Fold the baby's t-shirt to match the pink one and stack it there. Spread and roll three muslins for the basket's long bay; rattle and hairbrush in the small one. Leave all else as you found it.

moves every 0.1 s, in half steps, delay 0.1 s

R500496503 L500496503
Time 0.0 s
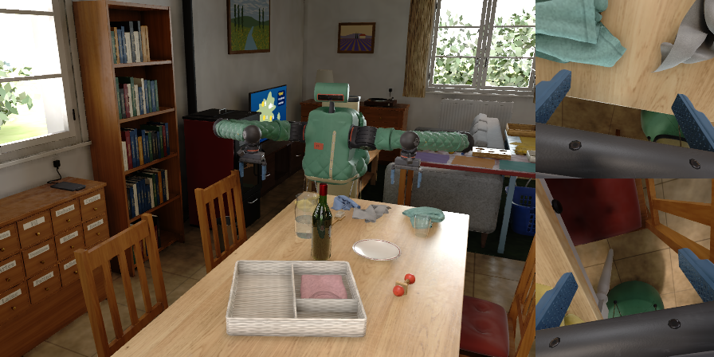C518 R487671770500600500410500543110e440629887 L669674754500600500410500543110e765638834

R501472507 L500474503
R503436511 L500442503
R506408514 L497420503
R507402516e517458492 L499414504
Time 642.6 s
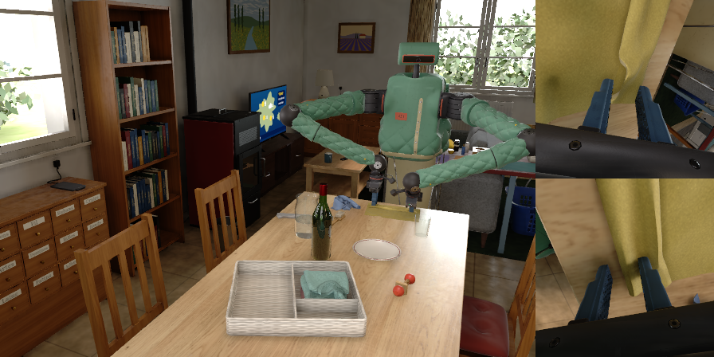C518 R641710782499600496462496407030e536600821 L680703753523579556530439574026e783609709

L503490506473500510500
L507494513473500510500
L510500521472500511500
L510502524469500511500
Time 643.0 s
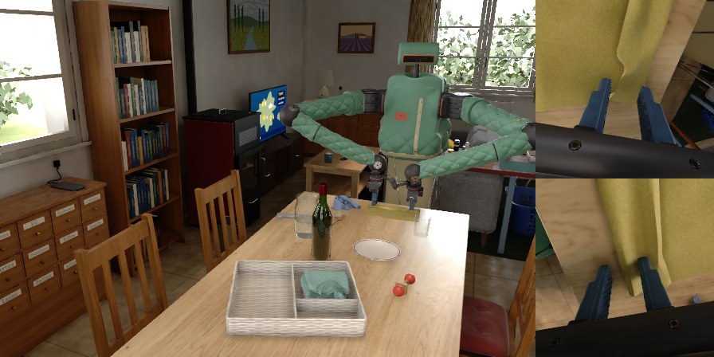C518 R641710782499600496462496407030e536600821 L680702755515591538534459585030e786603709

L508502525469500511500
L508502525470500513500
L510502527470500513500e494498500
L511500525470500513500e492498500
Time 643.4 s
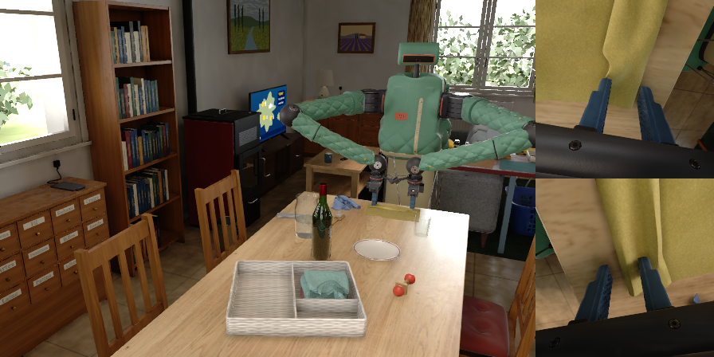C518 R641710782499600496462496407030e536600821 L682703760507598516537483591030e788601709

L510500524472502511500
L506498514483500506500
L501498507494500503500
R501500501
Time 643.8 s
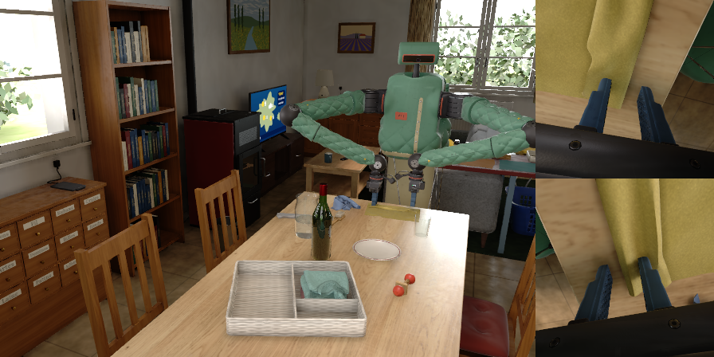C518 R641710782499600496462496407030e536599821 L684703764499600498538502593030e787601709

hold
L501500501
L500508503
L500518503
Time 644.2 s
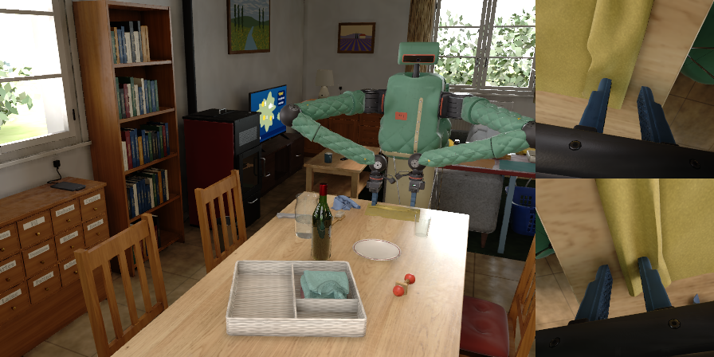C518 R641710782499600496462496407030e536599821 L684704764499600497538503593030e787601709

L500524503
L501524501
L500520500
R501500501500500500496 L500514500500500500496
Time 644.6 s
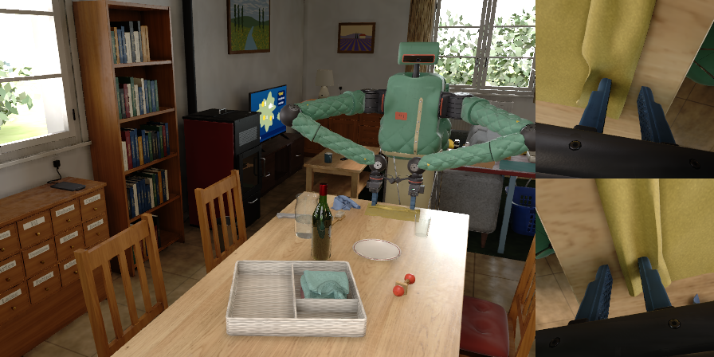C518 R641710782499600496462496407030e536599821 L684709764499600498538503593030e786605709

L500506500
R500500500500500500492 L500500500500500500492
R499500499 L500500497
R500500497500500500495 L500500497500500500496
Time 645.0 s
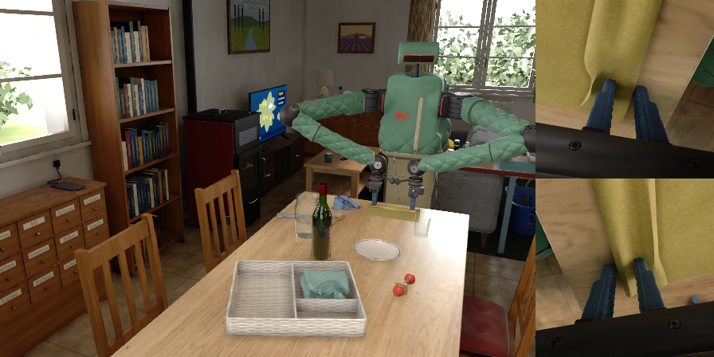C518 R641710782498600496462496407022e536599820 L684710763499600497538503592021e786606709

R499500496 L500500497
R499500496501500499496 L499500499500500500496
L500500497
R499500499500500500496 L500500497501500499496
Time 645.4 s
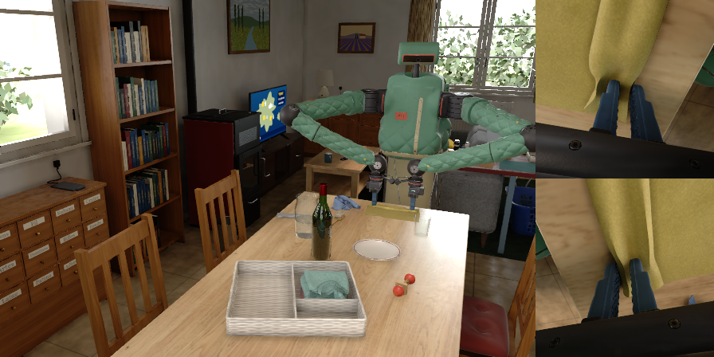C518 R641710781499600497462496407013e536599820 L684710763498600497538503592013e786606709

R497500497 L500500497
R499500496500500500497 L499500499500500500497
R499500496 L499500496
R499500496 L499500496
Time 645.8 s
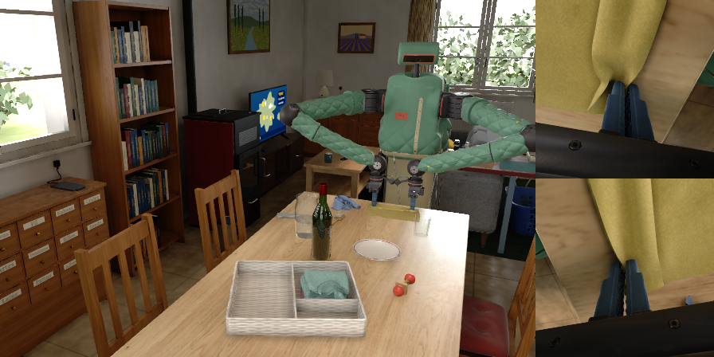C518 R640710780499600497462497407005e536599821 L683710762499600498538503592003e786606709

R497500497
R499500499 L500500497
R499498499
R500496500 L500498500
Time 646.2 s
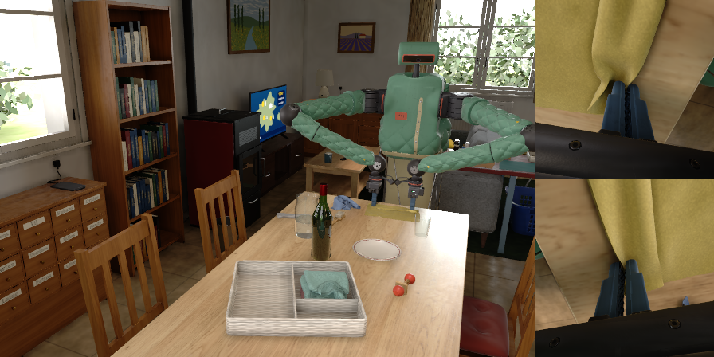C518 R640710779499600497462497407005e536599821 L683710761499600498538503592003e786605709

R501492504500500500495 L501492504e490492499
R503488508 L503490506e493492499
L501490504500500500495
hold
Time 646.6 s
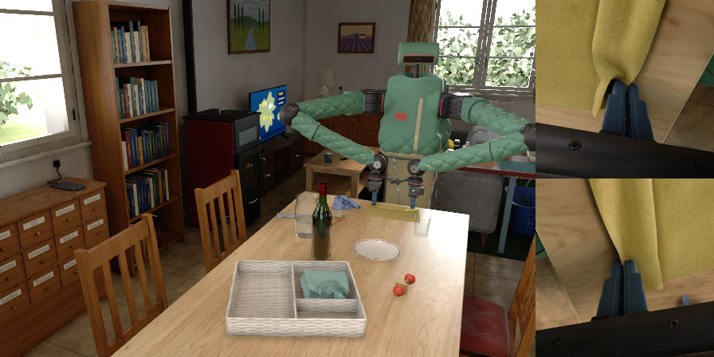C518 R640709780499600497462497407002e535598821 L683709761499600498538503592002e786604709

hold
hold
hold
hold
R511490528503500500500 L513490533501500499500
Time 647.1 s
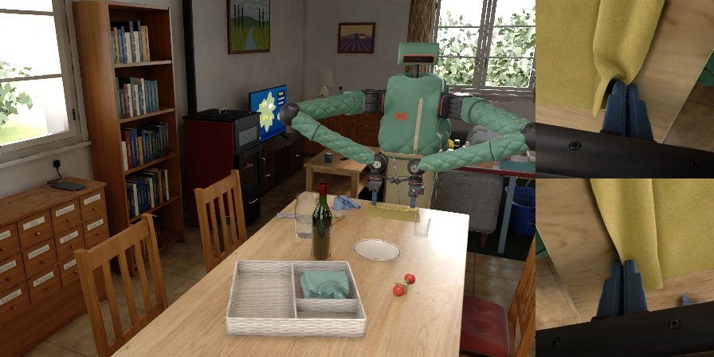C518 R640709780499600497462497407002e535598821 L683709761499600498538503592002e786604709

R520482551507500499500 L524482555506500497500
R516480538513500496500 L517480540511500494500
R503482508517500492500e500482500 L503482508518500493500
R496482490520500492500e500478497 L494482492520500492500
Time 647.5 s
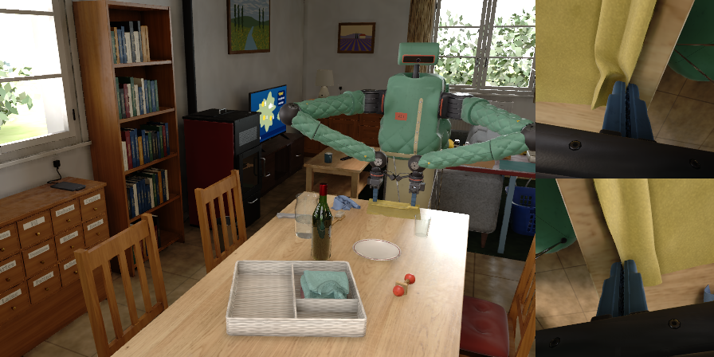C518 R643706786501600503462503407002e535598822 L686706768501600504538496592002e787604709

R494482486523500492500 L496484490520500492500
R496488487527500490500 L497488489524500490500
R496490487528500489500 L496490487528500489500e494498500
R494494489528500489500 L494494486530500487500e490504499
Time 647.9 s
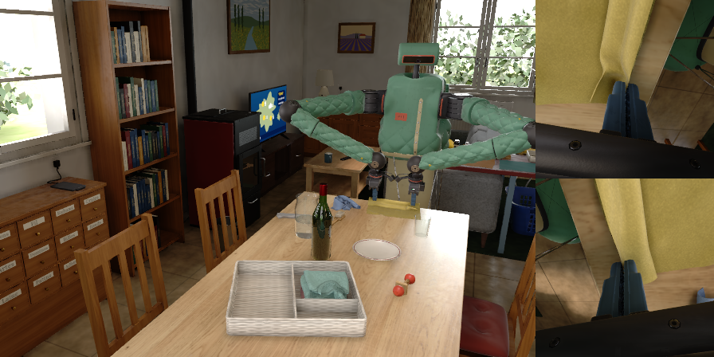C518 R642703783508597521463523410002e535595821 L685703766508598521537478590002e788602709

R494494486530500487500 L493494487530500487500e487512499
R493498484530500487500 L493498487531500489500e487518499
R493500484533500487500 L493500484533500487500e487526499
R494502486533500487500 L494502483533500487500e480534500
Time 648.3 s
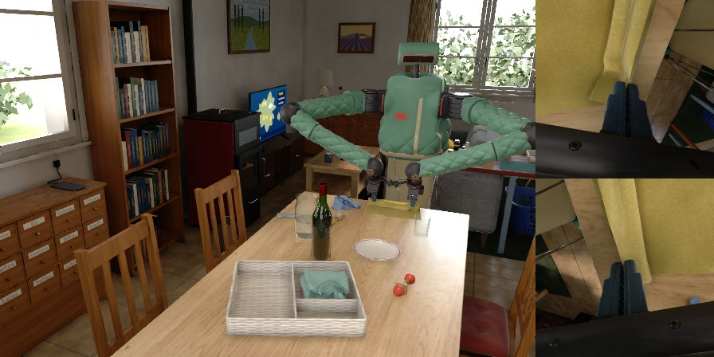C518 R640703780517589542466545417002e536597819 L683703762517589542534455582002e786603709

R496502484531500486500 L494502483531500486500e477536500
R494504486530500487500 L494504486530500487500e475536500
R494506486528500489500 L494506489528500489500e472534500
R496508487527500490500 L494508489525500489500
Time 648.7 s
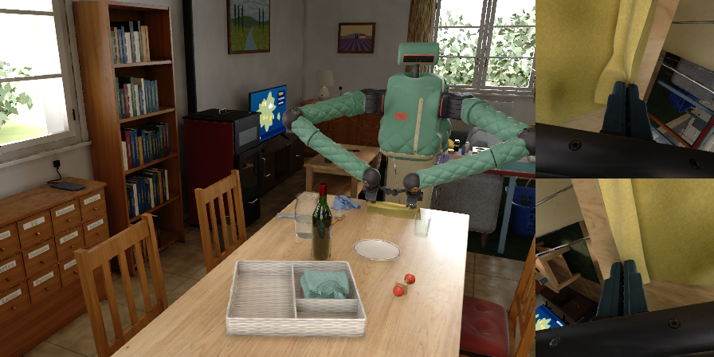C518 R639704776524577559471564429002e539603816 L682704759524577559529436571002e783609709

R494508486524500490500 L494508486524500490500
R493510487523500492500 L494510486523500492500
R494510486521500493500 L494510486520500492500
R497506492513500496500 L497504492513500493500
